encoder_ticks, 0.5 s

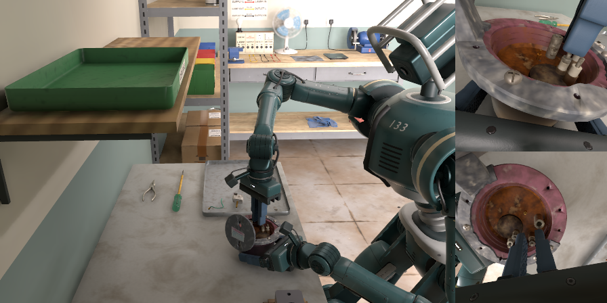R joints 104 11 -110 92 -77 72 41, 439 5 98, 1 1 -100, 58 -81 0, 13. L joints 1 26 -33 117 -151 28 -5, 448 34 24, 70 -66 -29, -68 -73 2, 99. Torso joints 351. Base. Camera 568 956 703, -5 -92 -39, -100 5 -1
3227,2176,793,3096,1172,2867,2514,13,2057,2348,1674,3374,330,2370,1987,99,351,0,0,2048

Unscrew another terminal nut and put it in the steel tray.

3226,2177,797,3103,1169,2871,2319,7,2055,2345,1678,3375,325,2373,1990,89,351,0,0,2048
